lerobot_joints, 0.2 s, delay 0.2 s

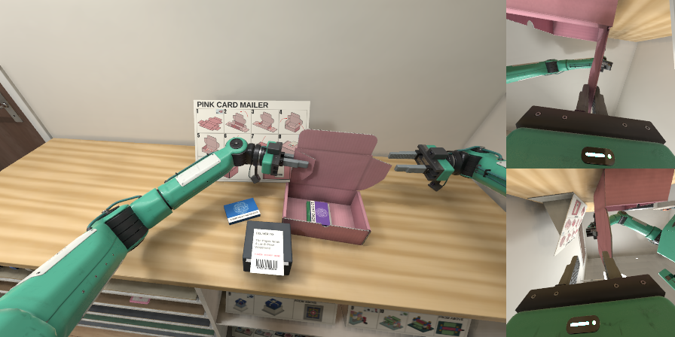R joints 79 59 -92 59 -2 87 -109, 662 -397 168, 5 100 -6, -99 4 -9, 45. L joints 58 16 -58 76 133 -53 103, 639 -117 168, -14 -99 -4, 99 -15 4, 8. Torso joints 615. Base. Camera 139 4 556, 76 5 -64, 7 -100 0
{"right_j1.pos": 78.5, "right_j2.pos": 58.8, "right_j3.pos": -92.4, "right_j4.pos": 58.6, "right_j5.pos": -1.5, "right_j6.pos": 86.8, "right_j7.pos": -108.9, "right_grip.pos": 41, "left_j1.pos": 58.1, "left_j2.pos": 16.5, "left_j3.pos": -57.9, "left_j4.pos": 76.0, "left_j5.pos": 133.0, "left_j6.pos": -52.6, "left_j7.pos": 103.4, "left_grip.pos": 7, "t1.pos": 615.3, "forward.pos": 0.0, "left.pos": 0.0, "turn_left.pos": 0.0}

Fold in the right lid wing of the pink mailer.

{"right_j1.pos": 77.6, "right_j2.pos": 57.9, "right_j3.pos": -92.7, "right_j4.pos": 57.5, "right_j5.pos": 3.1, "right_j6.pos": 84.6, "right_j7.pos": -107.4, "right_grip.pos": 41, "left_j1.pos": 58.1, "left_j2.pos": 16.5, "left_j3.pos": -58.4, "left_j4.pos": 75.7, "left_j5.pos": 132.5, "left_j6.pos": -52.6, "left_j7.pos": 103.4, "left_grip.pos": 0, "t1.pos": 616.4, "forward.pos": -0.1, "left.pos": 0.0, "turn_left.pos": 0.0}
